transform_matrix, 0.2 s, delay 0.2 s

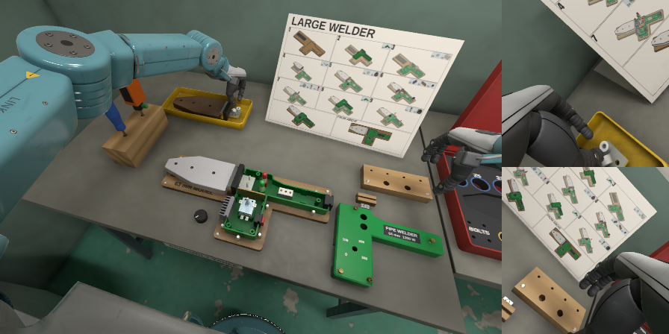R 523 -260 903, 0 0 -100, 100 0 0, 64, tips 15 7 124, 24 86 126, 6 87 126. L 739 229 820, 0 0 -100, -97 25 0, 8, tips 15 -30 123, 15 -61 125, 7 -44 65. Base. Head 16 53. Camera 176 20 1265, 57 16 -80, 28 -96 0
right matrix: 0.002 1.000 0.001 0.523 1.000 -0.002 -0.001 -0.260 -0.001 0.001 -1.000 0.903; gripper: 0.064; thumb: 0.015 0.007 0.124; index: 0.024 0.086 0.126; middle: 0.006 0.087 0.126
left matrix: -0.246 -0.969 0.000 0.739 -0.969 0.246 0.001 0.229 -0.001 0.000 -1.000 0.820; gripper: 0.008; thumb: 0.015 -0.030 0.123; index: 0.015 -0.061 0.125; middle: 0.007 -0.044 0.065
base: 0.000 0.000 0.000
head: 0.280 0.932

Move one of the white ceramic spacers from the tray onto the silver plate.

right matrix: 0.002 1.000 0.001 0.524 1.000 -0.002 -0.001 -0.260 -0.001 0.001 -1.000 0.902; gripper: 0.065; thumb: 0.015 0.006 0.125; index: 0.024 0.087 0.126
left matrix: -0.246 -0.969 0.001 0.738 -0.969 0.246 0.002 0.229 -0.002 0.000 -1.000 0.793; gripper: 0.009; thumb: 0.015 -0.030 0.125; index: 0.016 -0.064 0.126; middle: 0.007 -0.044 0.069
head: 0.282 0.930
